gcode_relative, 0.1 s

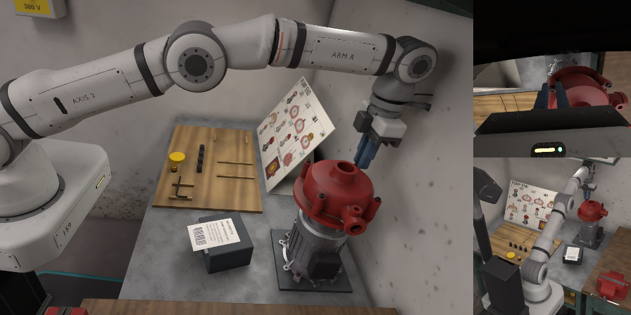R 789 108 291, -1 0 -100, 9 -100 0, 14. Base. Camera 507 -429 637, 1 82 -58, 99 7 11

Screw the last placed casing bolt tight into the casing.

G91 G1 X0.0 Y0.0 Z0.0 A0.0 B0.0 C5.1 S22.6
